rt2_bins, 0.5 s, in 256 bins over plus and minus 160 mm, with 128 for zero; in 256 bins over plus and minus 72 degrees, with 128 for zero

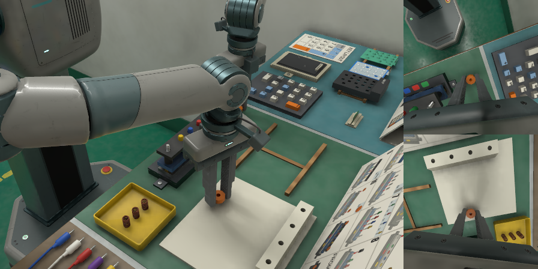R 635 -104 30, 0 0 -100, -37 -93 0, 27. L 515 183 25, 0 0 -100, 25 97 0, 27. Base. Camera 904 -568 622, -43 65 -63, 83 56 0

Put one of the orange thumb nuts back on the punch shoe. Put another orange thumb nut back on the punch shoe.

0 110 130 188 128 128 128 255 128 109 191 128 128 131 255 128 128 128
